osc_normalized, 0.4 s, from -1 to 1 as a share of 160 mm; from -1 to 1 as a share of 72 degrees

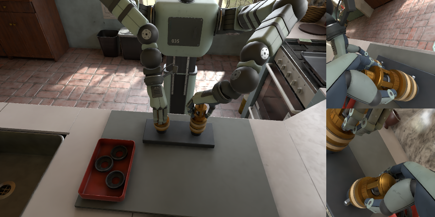R 501 -71 106, 0 -1 -100, 96 29 -1, 34, tips 13 17 104, 18 65 105, 3 62 105, -11 58 102. L 503 65 134, 0 0 -100, 38 92 0, 34, tips 13 -18 104, 17 -66 105, 3 -64 106, -10 -59 102. Base. Camera 994 -28 610, -73 -5 -69, -8 100 1

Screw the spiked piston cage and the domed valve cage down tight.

[0.010, 0.001, -0.002, 0.004, 0.003, -0.196, 0.17, -0.026, -0.104, 0.025, 0.004, 0.069, 0.007, -0.002, 0.030, 0.006, 0.000, 0.007, 0.000, 0.007, -0.001, -0.002, 0.002, 0.000, -0.199, 0.15, -0.004, 0.102, 0.021, 0.002, -0.066, 0.007, -0.002, -0.047, 0.009, 0.000, -0.007, 0.000, 0.000, 0.000, 0.000]
